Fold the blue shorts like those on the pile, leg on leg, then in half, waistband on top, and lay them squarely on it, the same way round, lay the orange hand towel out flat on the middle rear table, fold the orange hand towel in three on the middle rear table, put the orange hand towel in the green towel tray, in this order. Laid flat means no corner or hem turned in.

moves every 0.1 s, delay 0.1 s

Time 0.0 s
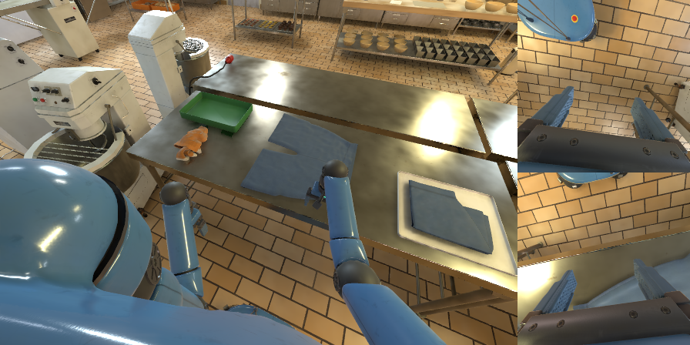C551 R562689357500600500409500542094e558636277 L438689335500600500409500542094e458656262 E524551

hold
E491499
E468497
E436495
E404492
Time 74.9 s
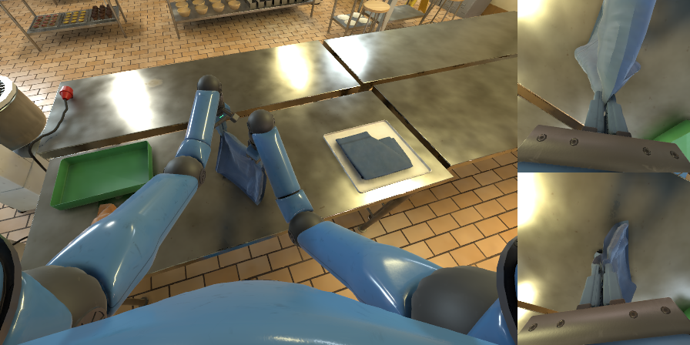C557 R503664367501599511436509424008e533637292 L462663405504599510432510427008e454613321 E500557

R510481520506483496500 L490481495506483496500
R510481517506484497500 L493481492505484497500
R510482514506486497500 L496482489505485497500
R511483513506486497500 L500483488505486497500
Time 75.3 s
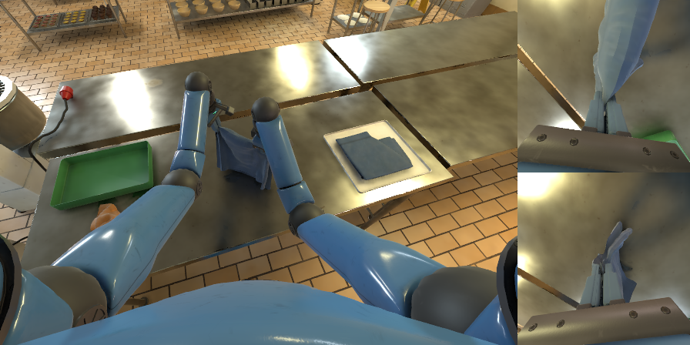C557 R508656375503598520457519412008e533634297 L459655403506598520453521414008e451621315 E500557

R513483513505487497500 L502484489505487498500
R514483513505488498500 L505484490505487498500
R515484513505488499500 L508485491504488498500
R516486512505488499500 L510485491504489499500
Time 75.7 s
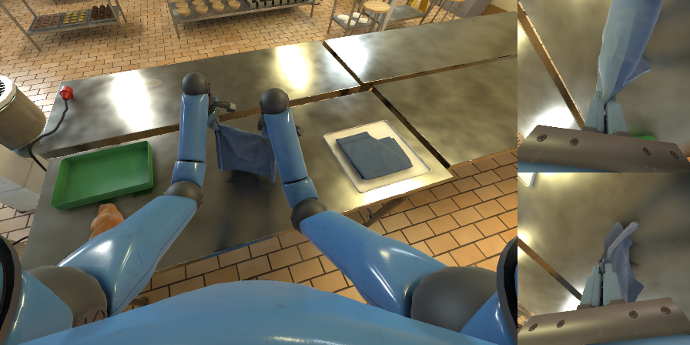C557 R513649382501596528476528407008e535633300 L460648398505596529472529409008e451627310 E500557

R517486511505489498500 L512486492505489499500
R516487510505490499500 L513487492505490499500
R515488509504491499500 L512488491504490500500
R515488508504492499500 L513488491504491500500
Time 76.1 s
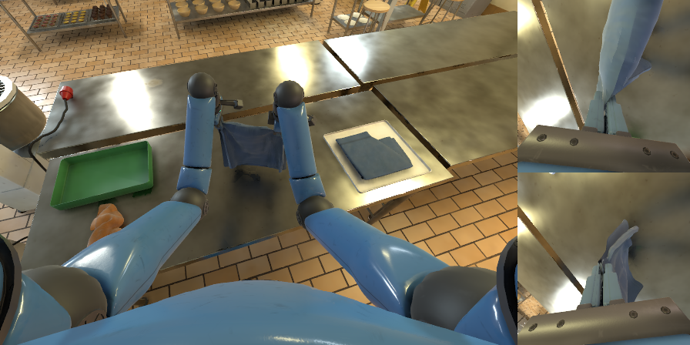C557 R520643387498594535492535406007e539632301 L465643395501593536487536407008e454630307 E500557

R514488508504492500500 L512489492503492499500
R513490507504493500500 L512491493503493499500
R512492506503494500500 L511492493503494500500
R508494503502496500500 L508494495502496500500
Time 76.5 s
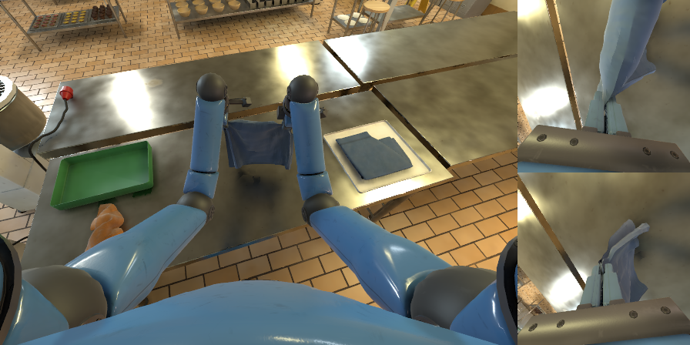C557 R526639390494592540503540408007e542632303 L470639391497592540498540408008e458631304 E500557

L503497498501498500500
hold
hold
hold
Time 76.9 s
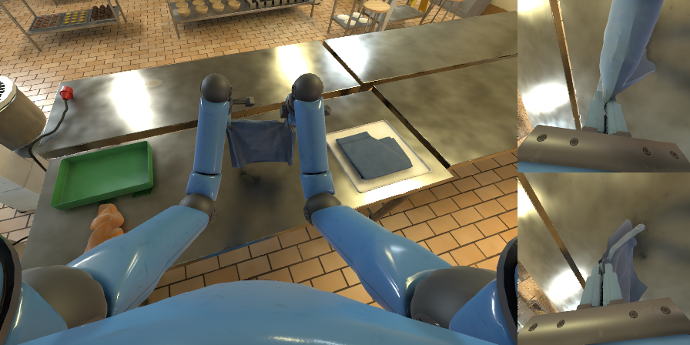C557 R528638391493591540505541409007e544632304 L472638391496591541501541409008e460632304 E500557

hold
R501499499500499500500 L501498499
R501499498 L501498498
hold
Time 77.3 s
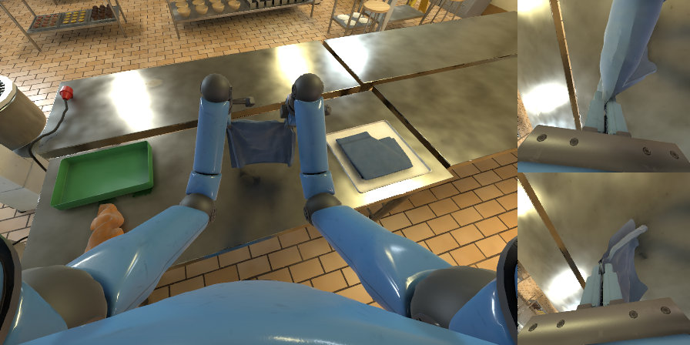C557 R528638391493591540506541409007e544632303 L472638391496591541500541409008e460632304 E500557

hold
hold
hold
hold
hold
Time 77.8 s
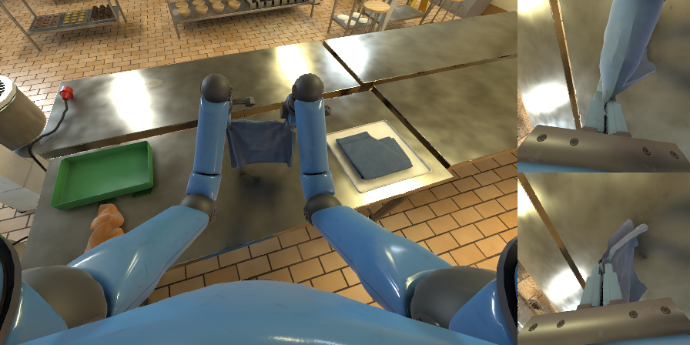C557 R528638390493591540506541409007e544632303 L472638390496591541500541409008e460632303 E500557

hold
hold
hold
hold
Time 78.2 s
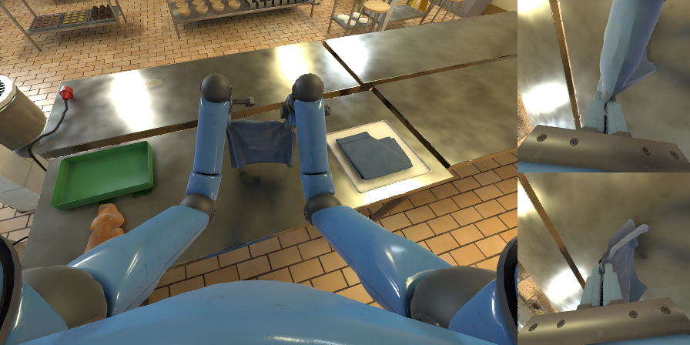C557 R528638390493591540506541409007e544632303 L472638390496591541500541409008e460632303 E500557

hold
hold
hold
hold
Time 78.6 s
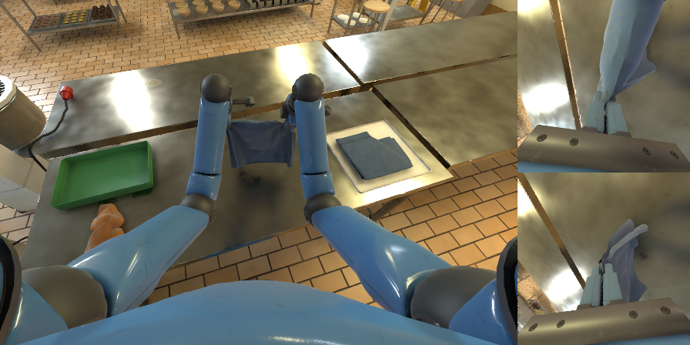C557 R528638390493591540506541409007e544632303 L472638390496591541500541409008e460632303 E500557

B501497501
B502492502
B502486503
B503480504
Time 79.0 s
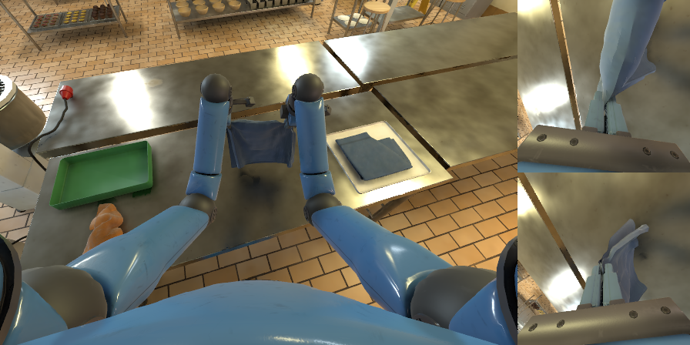C557 R528638390493591540506541409007e544632303 L472638390496591541501541409008e461632304 E500557

B505474505
B506468506
B507463507
B508459509
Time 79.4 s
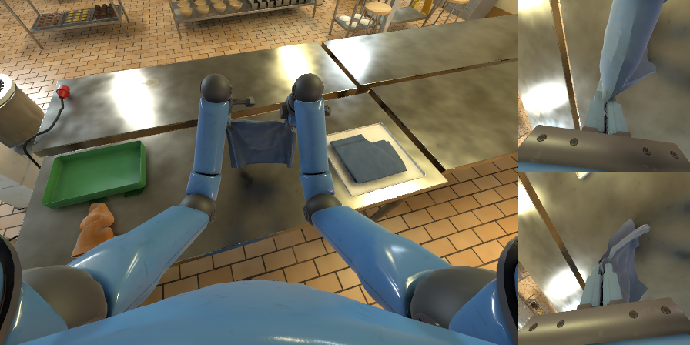C557 R528638390493591540506541409007e542632303 L472638390496591541500541409008e458632303 E500557

B509455510
B510451511
B511446511
B511442512
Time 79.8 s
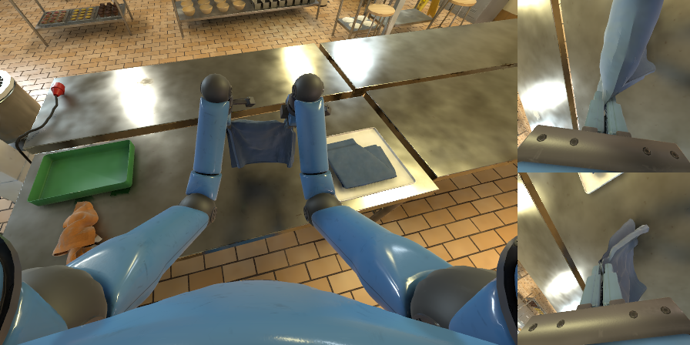C557 R528638390493591540506541409007e542632303 L472638390496591541500541409008e458632303 E500557

B512439513
B513436513
R501499500 B513434514
B513433514
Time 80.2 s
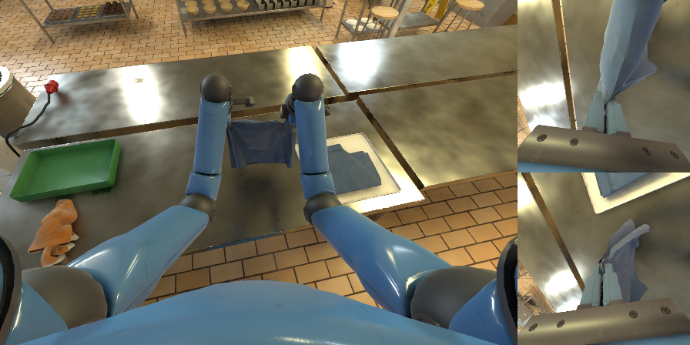C557 R528638390493591540506541409007e541632303 L472637390496591541500541409008e457632303 E500557

B514431515
B514430515
L500499500 B514429515
B514429515
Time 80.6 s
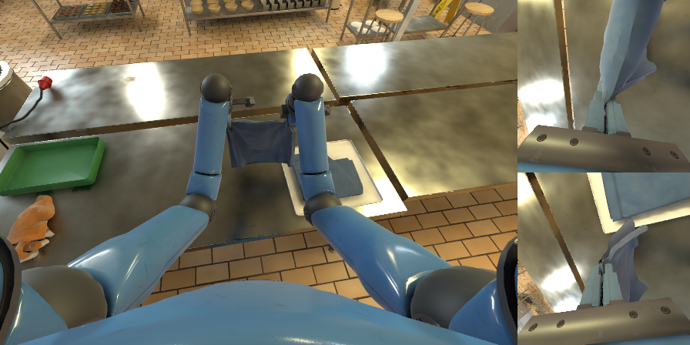C557 R528638390493591540506541409007e541632303 L472638390496591541500541409008e457632303 E500557

B514429515
B514430514
B514431514
B513433514
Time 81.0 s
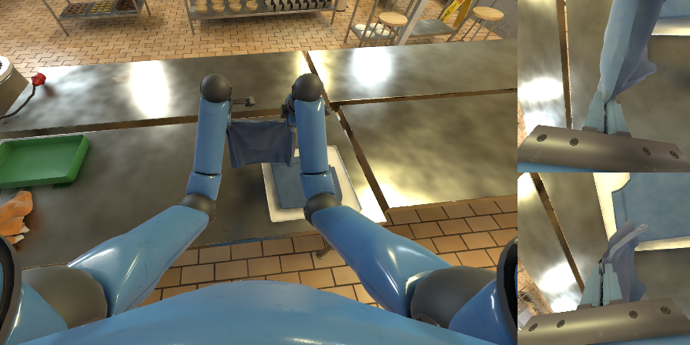C557 R528638391492591540506541409007e540632303 L472637391496591541500541409008e456632303 E500557

B513436514
B512438513
B512441513
B511445512
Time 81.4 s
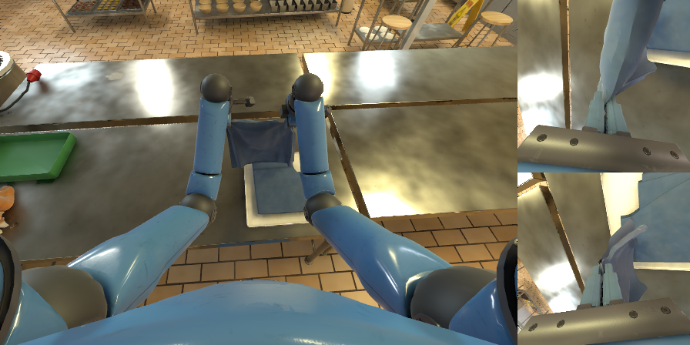C557 R528638390492591540506541409007e540632303 L472637390496591541500541409008e457632303 E500557

B510449511
B509453509
B508458509
B507463508
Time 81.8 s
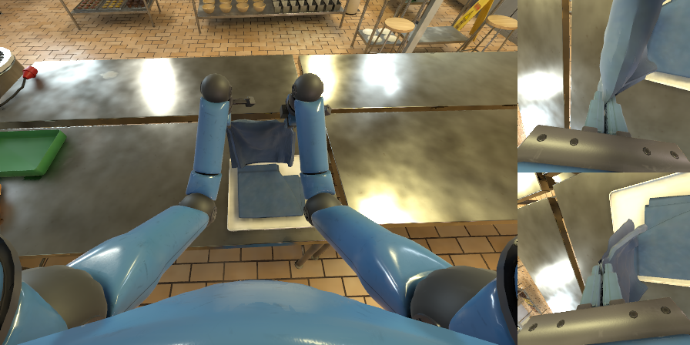C557 R528638390492591540506541409007e541632303 L472637390496591541500541409008e457632303 E500557

B506467507
B505472506
B504478505
B503484503
